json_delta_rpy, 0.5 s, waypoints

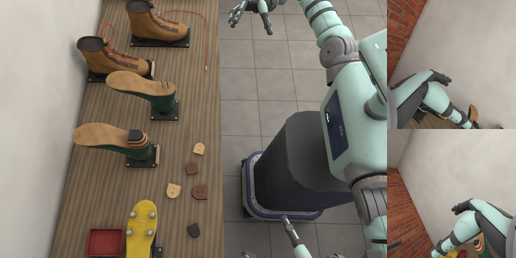R 399 -165 528, 2 100 -6, 95 0 30, 81, tips 13 -10 103, 18 89 104, 3 90 105. L 396 333 509, 63 -75 -18, -76 -65 2, 81, tips 13 10 103, 18 -89 104, 3 -89 105. Camera 534 347 1052, 1 -39 -92, -100 -3 0

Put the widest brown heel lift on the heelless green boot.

{"right": {"position": {"x": 4.0, "y": 6.4, "z": -0.7}, "rotation": {"roll": 0.0, "pitch": 0.0, "yaw": 1.2}}, "left": {"position": {"x": -5.3, "y": 6.3, "z": 0.1}, "rotation": {"roll": 0.0, "pitch": 0.1, "yaw": 1.2}}}
